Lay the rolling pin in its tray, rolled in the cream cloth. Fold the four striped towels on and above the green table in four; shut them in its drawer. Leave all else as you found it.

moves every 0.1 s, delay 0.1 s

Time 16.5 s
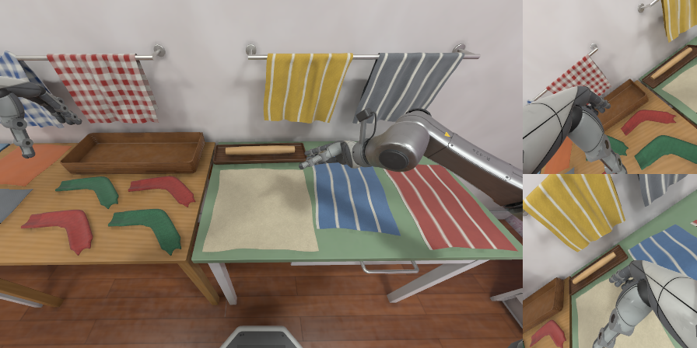C546 R535596357411543516538550578104t509490633i525612635m507613635r489613631e641580276 L384561341500600500500500400104t509510633i525388635m507387635r489387631e345563255 E500546

R537514480497515516500
R535512478497514515500
R533510475497514514500
R531508473497513513500e513489449
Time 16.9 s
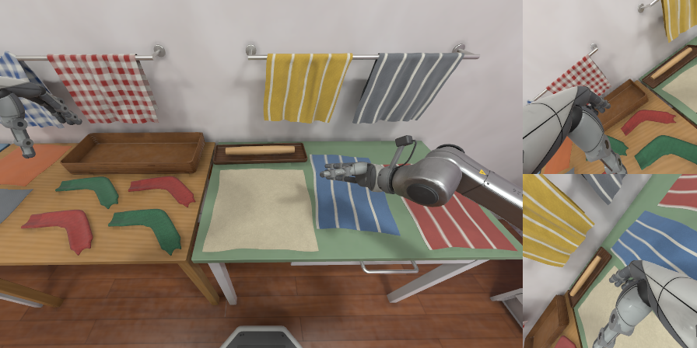C546 R549601350409524534541562567104t509490633i525612635m507613635r489613631e648580254 L384561341500600500500500400104t509510633i525388635m507387635r489387631e345563255 E500546

R528506470497511513500e511483451
R524504469497510512500e509479455
R520502468497509512500e507477458
R516500468497507511500e505474462
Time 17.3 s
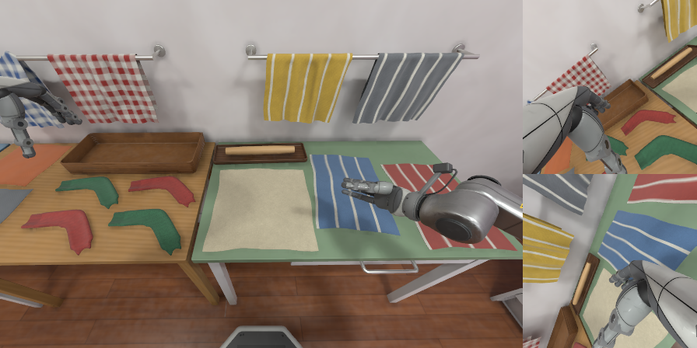C546 R560602338413510548539572557104t509490633i525612635m507613635r489613631e652572234 L384561341500600500500500400104t509510633i525388635m507387635r489387631e345563256 E500546

R512499467497505511500e504471465
R508497467498503508500e503465472
R505494470502498500500e503459480
R502492475507490484500e501447495 Le500499500
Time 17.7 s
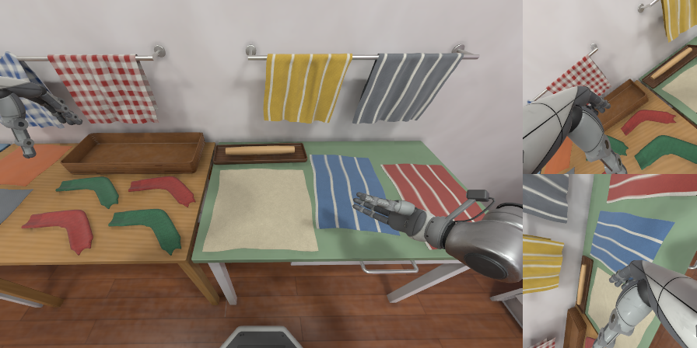C546 R565601326415501553533578552104t509490633i525612635m507613635r489613631e653558222 L384561342500600500500500400104t509510633i525388635m507387635r489387631e345563256 E500546

R501494484510482468500
R501499494509479459500
R502503502506480458500
R504504507504483461500
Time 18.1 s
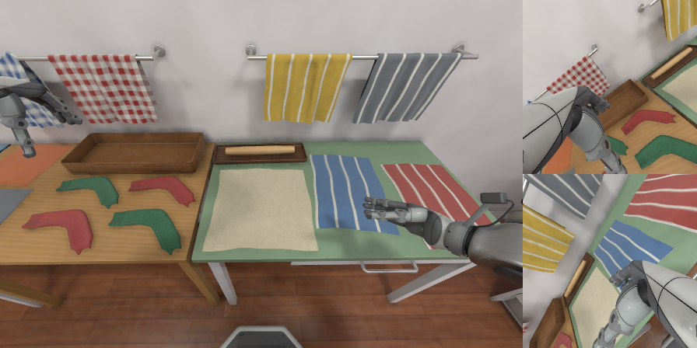C546 R566602320413535534548553570104t509490633i525612635m507613635r489613631e652533232 L384561342500600500500500400104t509510633i525388635m507387635r489387631e345562256 E500546

R504502508504484464500
R502500508504484466500e478450546
R499498509504484468500e475455545
R496498509504485470500e473462544
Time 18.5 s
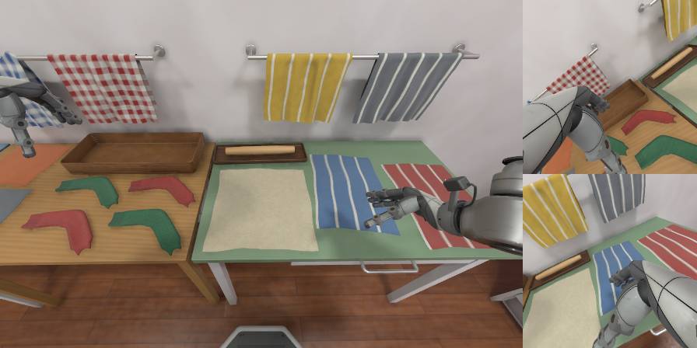C546 R568605323435573518549523584104t509490633i525612635m507613635r489613631e644514249 L384561341500600500500500400104t509510633i525388635m507387635r489387631e345562256 E500546

R494497510504485473500e471467541
R492497509504485475500e471472539
R490496509505486477500e471476537
R489496508505487480500e471480534
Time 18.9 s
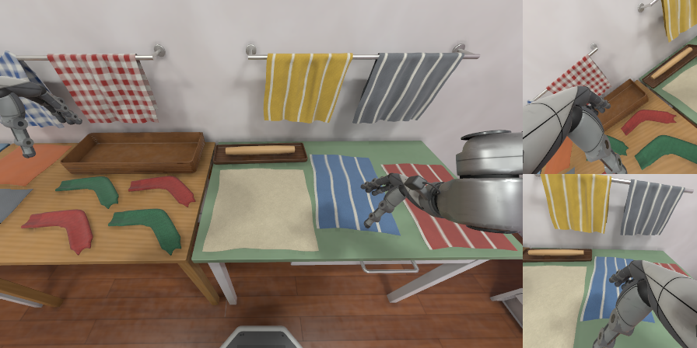C546 R566604327463592512534502594104t509490633i525612635m507613635r489613631e633502265 L384561341500600500500500400104t509510633i525388635m507387635r489387631e345562255 E500546

R488497507504488482500e472484530
R488498506504489484500e474487527
R488498505504490487500e476490524
R489497504504491489500e478491521
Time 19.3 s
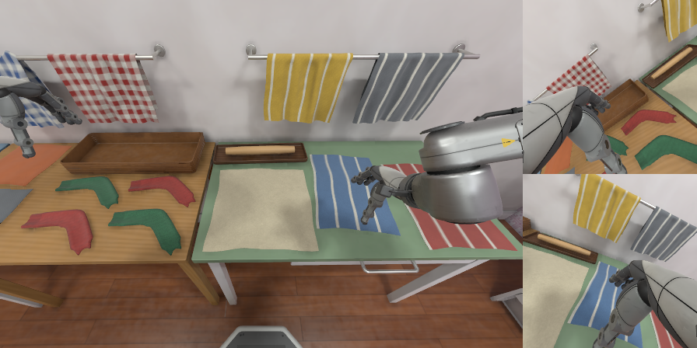C546 R562604330485598513517489598104t509490633i525612635m507613635r489613631e622496276 L385561341500600500500500400104t509510633i525388635m507387635r489387631e345562255 E500546

R490498503503492490500e481493518
R491499502502493492500e484496515
R493499502502494494500e487497511
R494499501502496495500e490498510
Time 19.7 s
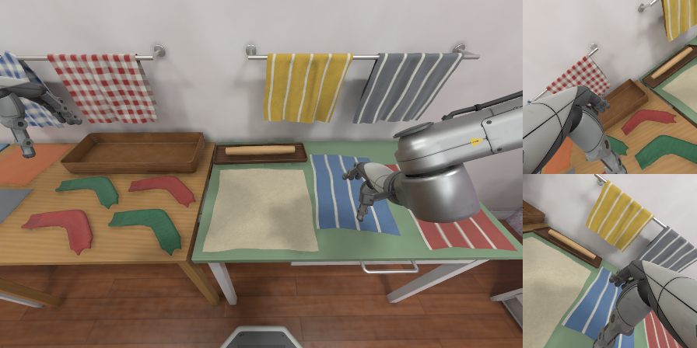C546 R559603332497599516504484599104t509490633i525612635m507613635r489613631e615494282 L385562341500600500500500400104t509510633i525388635m507387635r489387631e345562255 E500546

R496499500501497497500e493499506
hold
hold
hold
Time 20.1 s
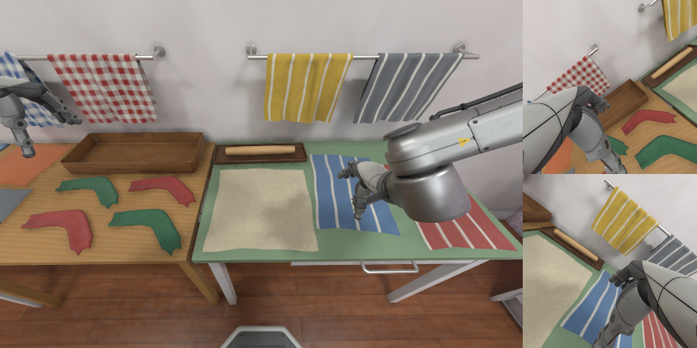C546 R557603332500599517500483599104t509490633i525612635m507613635r489613631e614493283 L385561341500600500500500400104t509510633i525388635m507387635r489387631e345562255 E500546

hold
hold
R502499498
hold
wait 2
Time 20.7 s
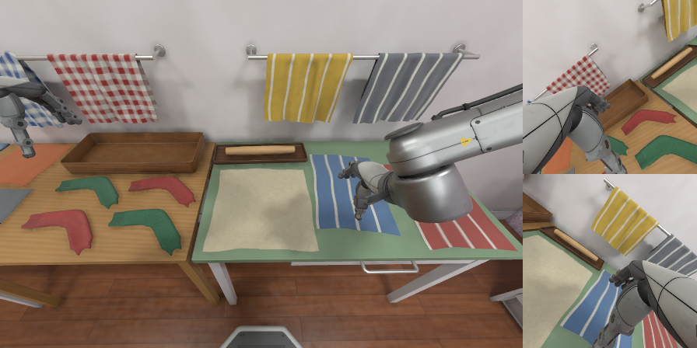C546 R557603332500599517500483599104t509490633i525612635m507613635r489613631e614493283 L384561341500600500500500400104t509510633i525388635m507387635r489387631e345562255 E500546

L508502502
L516506505501500500500t500499500i500502500m500502500r500502500
L527511510502500500500t500496501i500502501m500501500
L535515514503500500500t500498500m500501500r500501500e506503521
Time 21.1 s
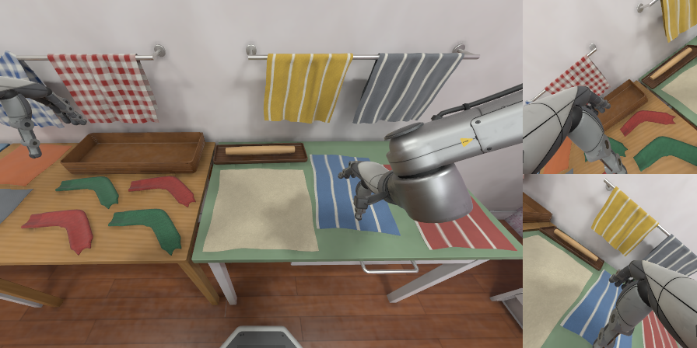C546 R557603332500599517500483599104t509490633i525612635m507613635r489613631e614493283 L389563343500600501500501400104t509509633i525389635m507388635r489388631e346562258 E500546

L543518519503500500500t500497501i500502501r500502500e509509531
L548521522503500500500t500493501i500505501m500502500r500504500e512514537
L549523523504500500500t500498500i500501500r500501500e519519544
L549522524504500500500t500498499i500502499m500505500r500503500
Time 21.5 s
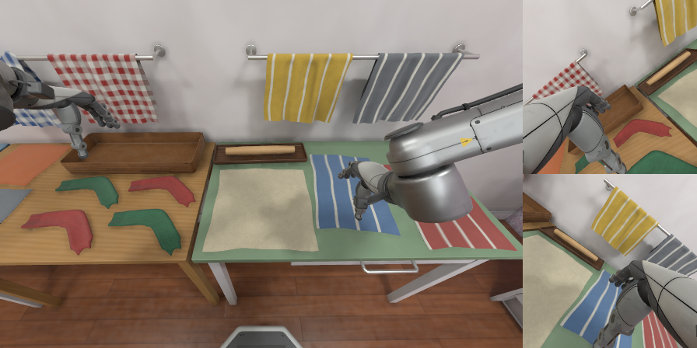C546 R557603332500599517500483599104t509490633i525612635m507613635r489613631e614493283 L406571351500600504500504400096t510503635i525393636m506390635r489391631e350566272 E500546

L549523525504501499500t499499500i500501500m500502500
L548523525504501499500t500488501i500507501m500504500r500505500
L547524526504500500500t500499500i500501500r500502500
L546525527504500500500t499500500m500501500r500504500
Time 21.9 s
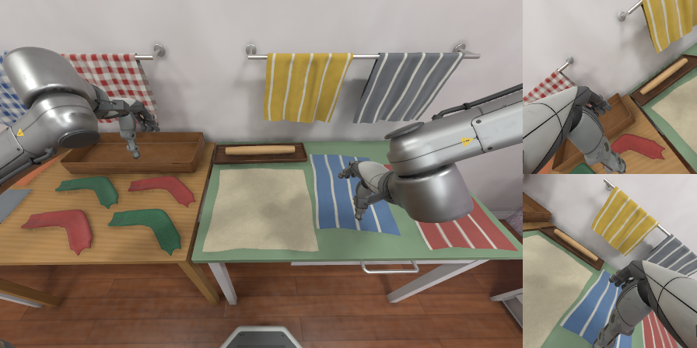C546 R557603332500599517500483599104t509490633i525612635m507613635r489613631e614493282 L425581362500600509500509400086t511497635i525397636m506394635r489395631e362576290 E500546

L545525527504500500500t499490500i500505500m500505500
L543525527504500500500t500500499i500501499m500503500r500503500
L542525528504500499500t500500499i500503499m500504500r500502500
L542526529504500499500t499499500i500502500m500503500r500503500
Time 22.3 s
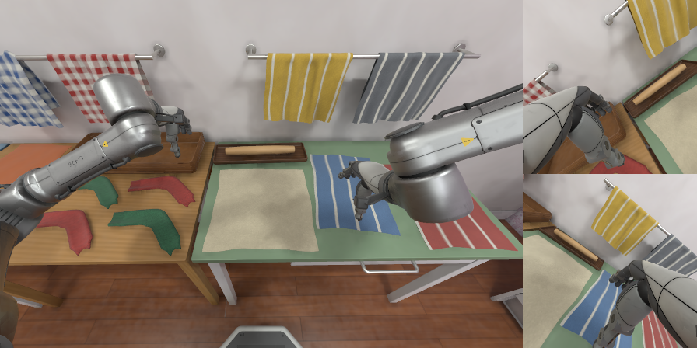C546 R557603332500599517500483599104t509490633i525612635m507613635r489613631e614493282 L443591374499599513500513401080t511495635i525399636m506398635r489398631e376585302 E500546

L541526530503500500500t500487500i500509501m500506500
L540526531503500500500t500499500i500503500m500502500r500503500
L539526531t499502499m500501500
L538527532502499499500i500499499m500501500r500502500
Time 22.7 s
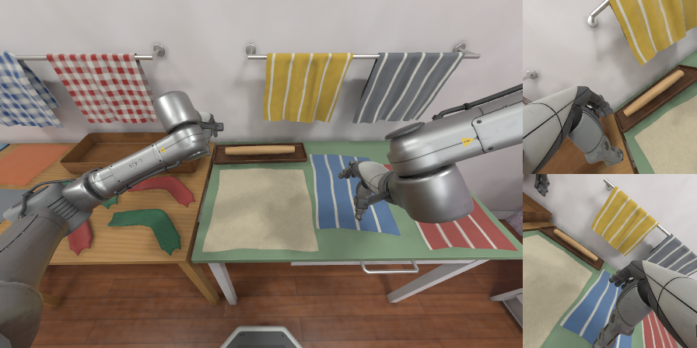C546 R557603332500599517500483599104t509490633i525612635m507613635r489613631e614493282 L460602387499599517500517401071t512491635i525404636m506402635r489401631e392591311 E500546

L537527533e539508517
L537527535502499500500t500499500i500502500r500502500e540505516
L536527536502499500500t500497500i500502500r500502500e542504515
L535528536502499499500t500498500m500502500e544505514
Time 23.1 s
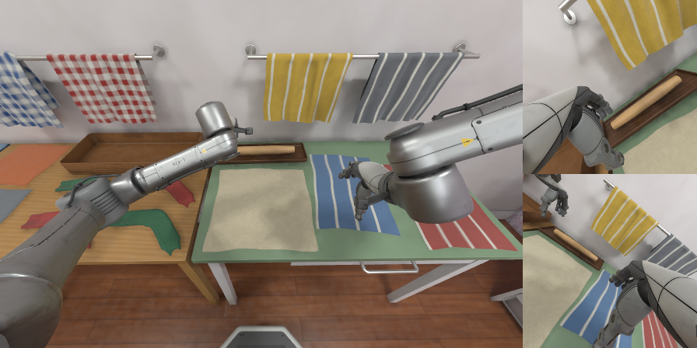C546 R557603332500599517500483599104t509490633i525612635m507613635r489613631e614493282 L476613401499598518501518402074t511494634i525405635m506403635r489403631e409594318 E500546

L533529537502499499500t500498500i500502500m500501500r500502500e545504512
L532528537502499499500t500494500i500505500m500503500r500502500e547500512
L528525534t500499500i500501500
L524522530502499499500t500497500i500502500r500502500
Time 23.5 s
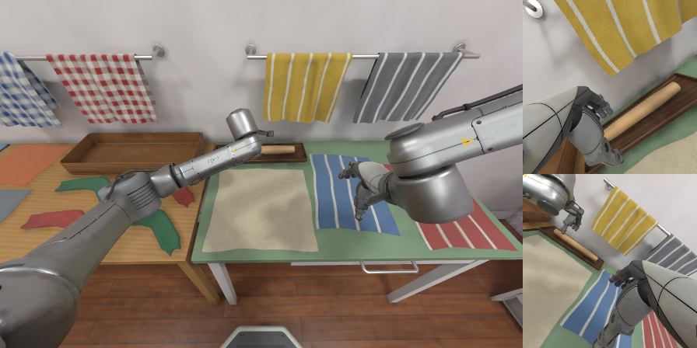C546 R557603332500599517500483599104t509490633i525612635m507613635r489613631e614493282 L491625416499598519502519402066t512489634i525408635m506405635r489405631e427593323 E500546

L517517523t500502500i500499500m500502500r500501500
L511513516m500501500
L504506509
hold
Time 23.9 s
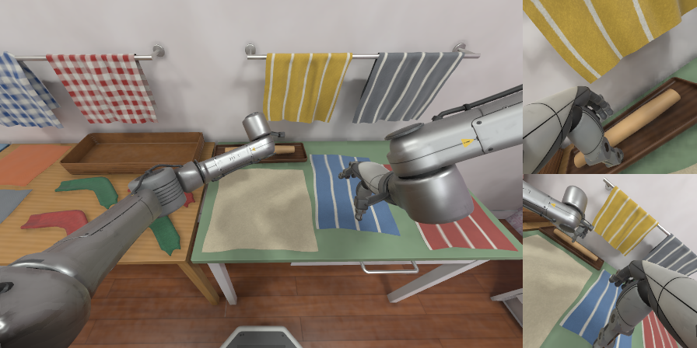C546 R557603331500599517500483599104t509490633i525612635m507613635r489613631e613493282 L498631425499598520502520402067t512490634i525408635m506407635r489407631e438592325 E500546

hold
hold
hold
hold
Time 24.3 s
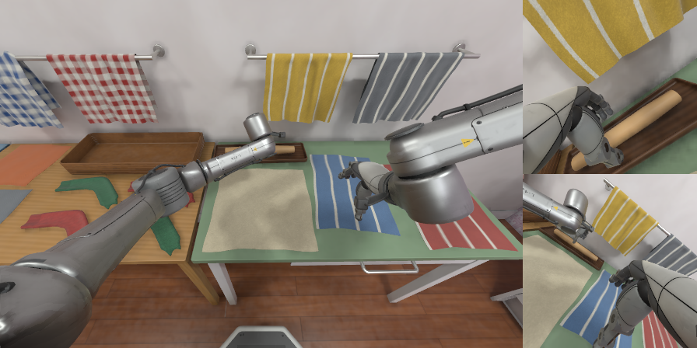C546 R557603332500599517500483599104t509490633i525612635m507613635r489613631e613493282 L498632425499598521503521402067t512491634i525408635m506407635r489407631e437592325 E500546

L498499498
hold
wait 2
L498500502
L498501505
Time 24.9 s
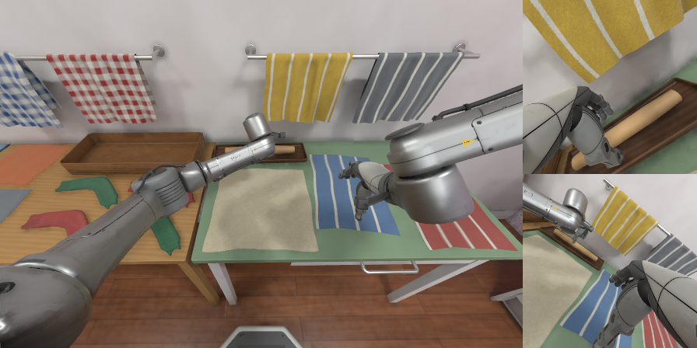C546 R557603332500599517500483599104t509490633i525612635m507613635r489613631e614493282 L498632425499598521503521402067t512491634i525408635m506407635r489407631e437592325 E500546

L499503509500499500500
L499506512
L498508514500500500500
L498510513499500500500
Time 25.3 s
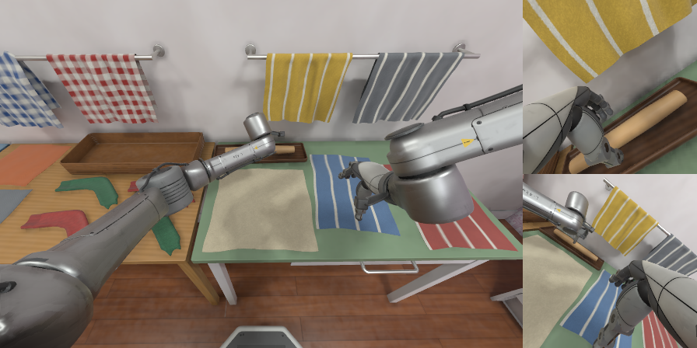C546 R557603332500599517500483599104t509490633i525612635m507613635r489613631e614493282 L497634430499598520504520402067t512491634i525408635m506407635r489407631e443591325 E500546

L498512510
L499512506
L498515503500500500500
L499516501
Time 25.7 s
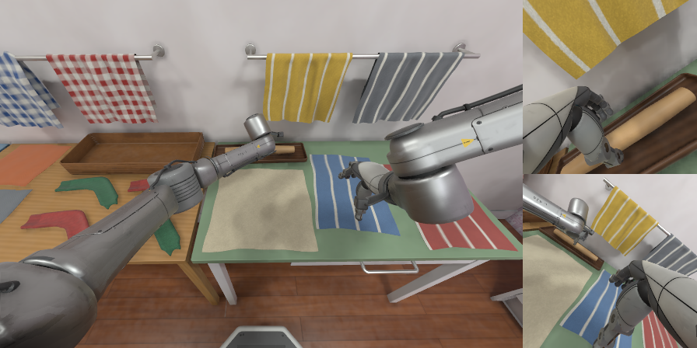C546 R557603331500599517500483599104t509490633i525612635m507613635r489613631e613493282 L497639434499598519504519402067t512491634i525408635m506407635r489407631e449590325 E500546

L499516500499500500500
L499515499
L499511499
L498508499
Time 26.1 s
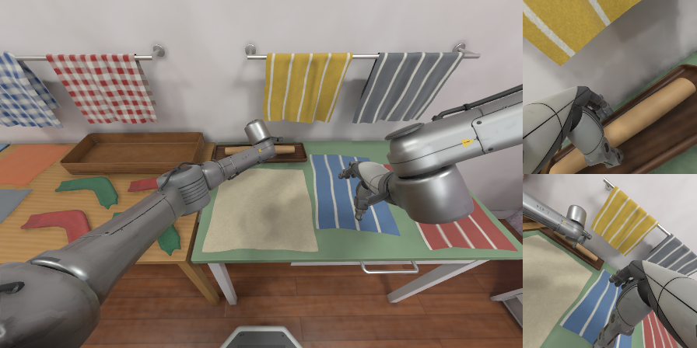C546 R557603331500599517500483599104t509490633i525612635m507613635r489613631e613493282 L497646435499598517503518402067t512491634i525408635m506407635r489407631e453591324 E500546

L499503498
hold
hold
hold
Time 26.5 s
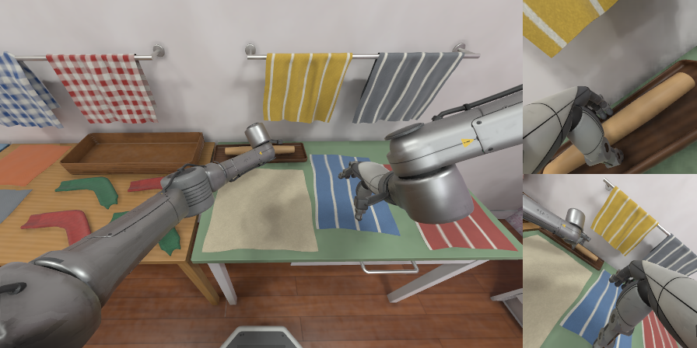C546 R557603331500599517500483599104t509490633i525612635m507613635r489613631e613493282 L497648435499598518503518402067t512491634i525408635m506407635r489407631e454591324 E500546

hold
hold
hold
L499498497
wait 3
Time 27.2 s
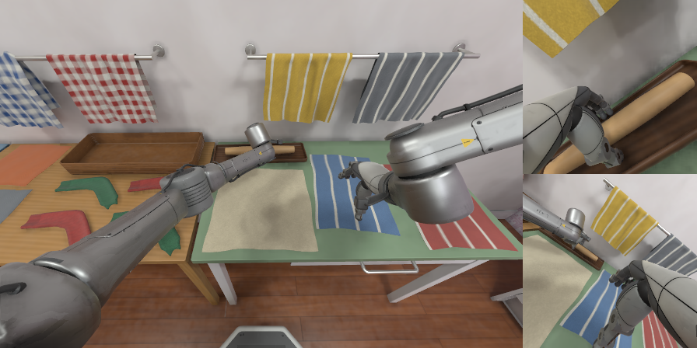C546 R557603331500599517500483599104t509490633i525612635m507613635r489613631e613493282 L497648435499598518503518402067t512491634i525408635m506407635r489407631e454591324 E500546

Lt501497500i500504500m500503500r500504500
Lt501493500i500508500m500507500r500507500
Lt502490500i500510500m500510500r500510500
Lt502489500i500511500m500511500r500511500
Lt502490500i500511500m500511500r500511500
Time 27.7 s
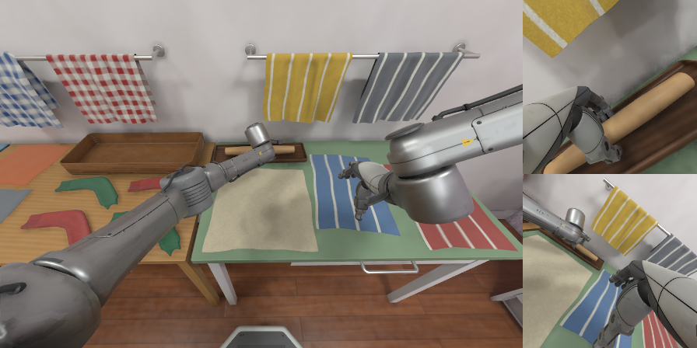C546 R557603331500599517500483599104t509490633i525612635m507613635r489613631e613493282 L497648435499598518503518402047t513481634i525418635m506417635r489417631e454591324 E500546

Lt502491500i500509500m500511500r500510500
Lt501496500i500499500m500505500r500505500
Lt500495499i500503499m500501499r500501500
Lt502479495i499510497m500503498r500502499
Lt503467489i498518495m500508496r500505499
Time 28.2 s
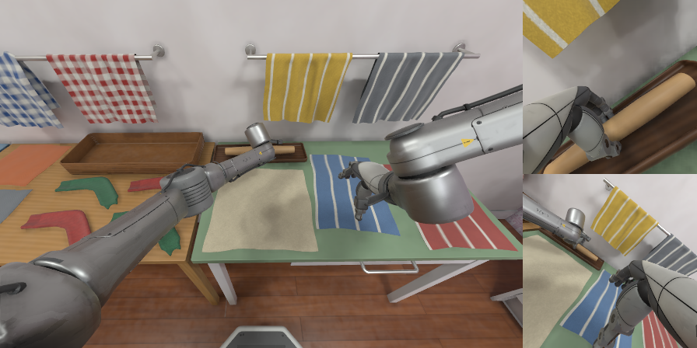C546 R557603331500599517500483599104t509490633i525612635m507613635r489613631e613493282 L497648435499598518503518402038t514478634i525423635m506423636r489423632e454591324 E500546

Lt503465488i498520495m500510497
Lt503465488i498521495m500512497
Lt503466488i498522494
Lt503466488r500506498
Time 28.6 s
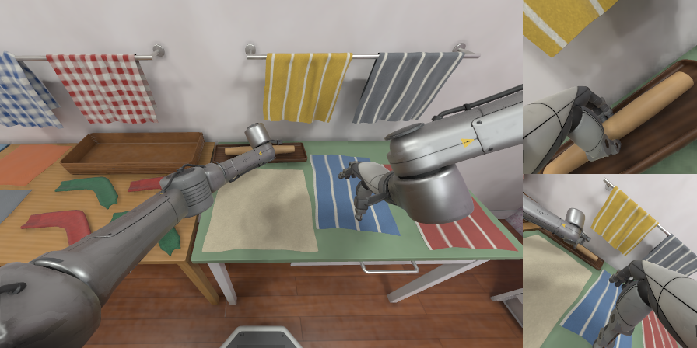C546 R557603331500599517500483599104t509490633i525612635m507613635r489613631e613493282 L497648435499598518503518402035t514476634i524424635m507424636r489424632e454591324 E500546

Lt503467489i499520494m500511496
Lt502470491i499518495m500510497r500505499
Lt502472491i499517495m500509497r500504499
L499494497t502474492i498515496m499508497
L499487495t502475493
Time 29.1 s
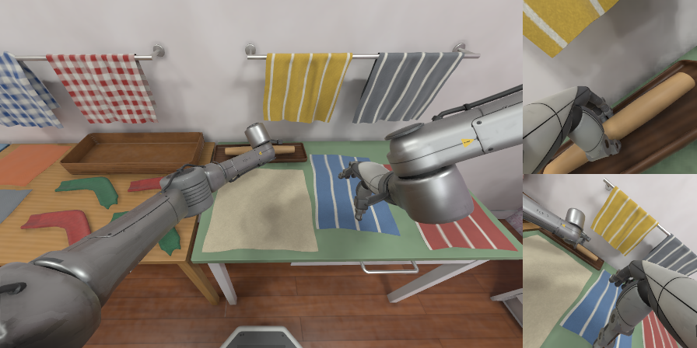C546 R557603331500599517500483599104t509490633i525612635m507613635r489613631e613493282 L497648435499598518504518402036t514476634i525424635m507424635r489424631e453591324 E500546

L499478492500500499500t502475493i498514496r500503499e483496504
L499471487t502473493
L499471481t502472492i499515496
L500478473499501500500t502471492
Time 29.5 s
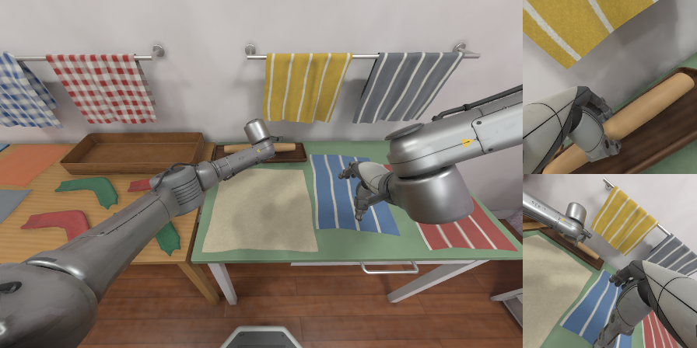C546 R557603331500599517500483599104t509490633i525612635m507613635r489613631e613493282 L497640431500598518504518402036t514477634i524424635m506424635r489424631e443591325 E500546

L500486465498501500500t502471492i499516496
L500489458t502470491
L499491452498501500500t502470491e472515490
L499492448498501500500t502470491e474515489
